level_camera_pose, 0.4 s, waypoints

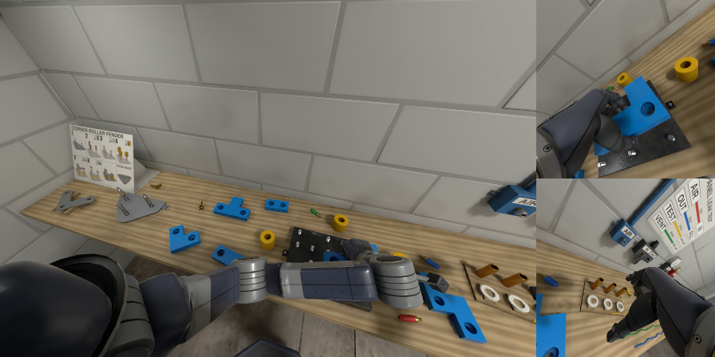R 650 483 117, 30 94 15, 68 -33 66, 96, tips 15 -12 123, 21 106 124, 4 106 125, -13 107 122, -28 104 102. L 258 547 222, 0 100 -1, -20 -1 -98, 47, tips 15 -15 124, 23 -78 125, 6 -78 125, -10 -43 56, -22 -41 51. Base. Head 17 42. Camera 685, 0 67 75, 100 0 0
R662621279530594515568467566096t500500500i500500500m500500500r500500500l500500500 L564637306500600499480499402047t500500500i500500500m500500500r500500500l500500500 B500500500 E500500

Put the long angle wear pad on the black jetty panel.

R663621279530594515568468566096 L565637306500600500480500402033t502476495i499512498m500512497l501500500 B500541500
